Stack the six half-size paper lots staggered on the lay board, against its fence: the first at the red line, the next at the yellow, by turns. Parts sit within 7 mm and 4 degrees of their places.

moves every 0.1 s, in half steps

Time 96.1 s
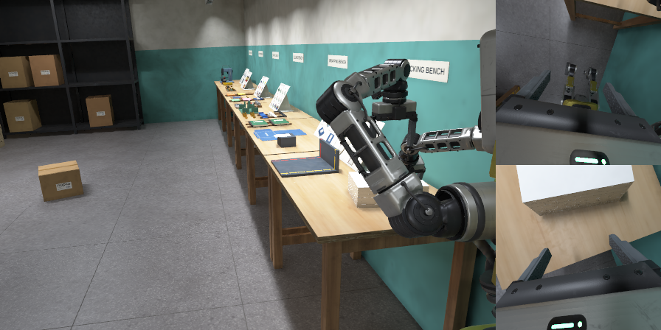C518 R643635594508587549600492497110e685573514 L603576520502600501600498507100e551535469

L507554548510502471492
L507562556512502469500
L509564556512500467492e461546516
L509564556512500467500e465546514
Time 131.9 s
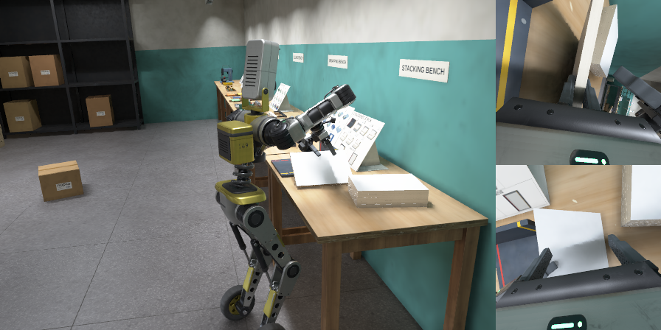C518 R600631714549586512515505401107e597555646 L589643734552553433507419441016e494643783

R490422468478502497500 L490398529500504498500
R490430470482500499500 L490396533500504498500
R492440472488500499500 L488402535500504498500
R493452474492500498500 L482418543498506496500
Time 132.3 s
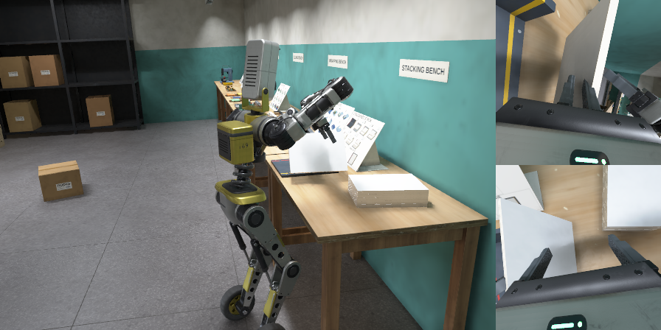C518 R598616707551586502515493401107e592547642 L586622742549555432505421439016e499634790

R493462478 L475436555498508496500
R495472484e489484481 L466460572498510498500
R497480486e491486486 L462478582498510498500
R498490492 L463496590498506498500
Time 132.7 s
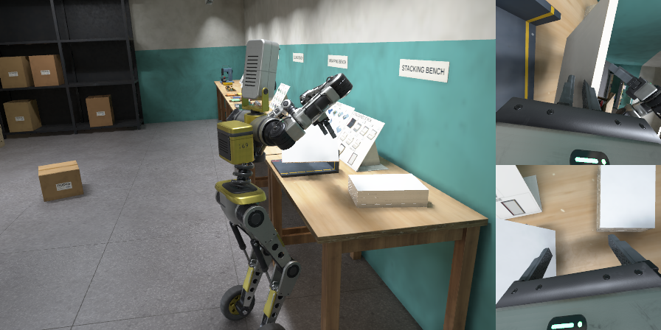C518 R597610704551586501515492401107e590544637 L579615755544555429500421439016e496627794

R498496496 L465508594
L469520598496496500500
L473524598496490500500
R500500500 L475526599498486500500
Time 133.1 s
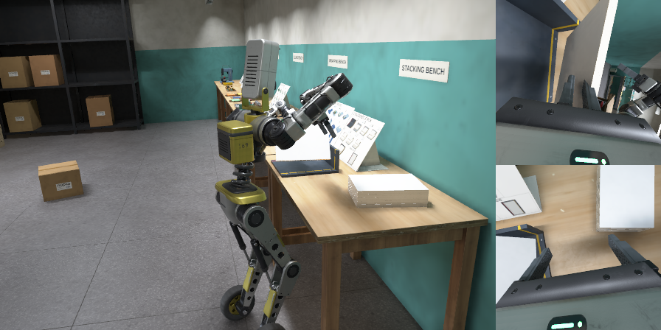C518 R597610704551586501515492401107e590543637 L571620778547554430501421439016e486625797

L477528599498486500500
L481532589496486500500
L486540573494488500500
L493558552492490500500
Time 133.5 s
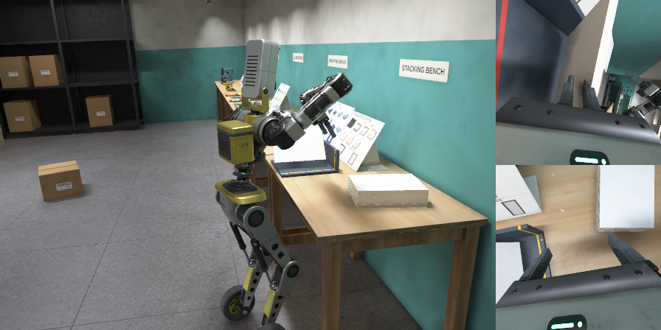C518 R597610704551586501515492401107e590543637 L567628796553553434507420441016e481624797

L498574534492494500500
L503590516490496501500
L508598506488498501500
L512598501490500501500
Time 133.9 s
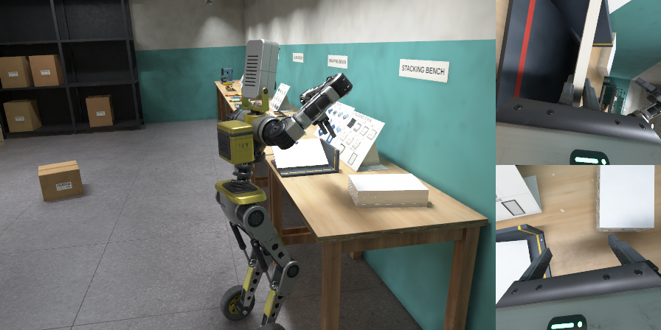C518 R597610704551586501515492401107e590543637 L568645800555549432508416446016e481630794

L514588501492500500500
L514574501494498500500
L514558501
L510540501
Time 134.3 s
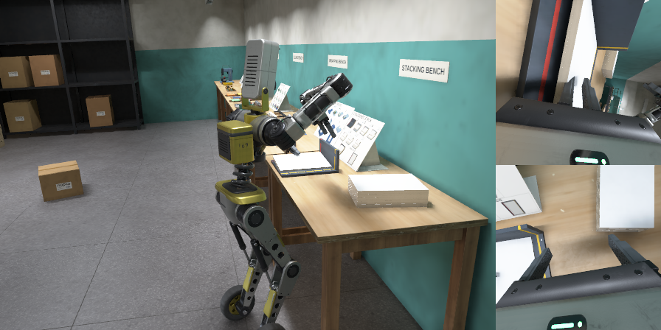C518 R597610704551586501515492401107e590543637 L571662800555545430507414450016e487635790

L508526502500498500500
L504514500
hold
L502504500
hold
L502504500504498502510
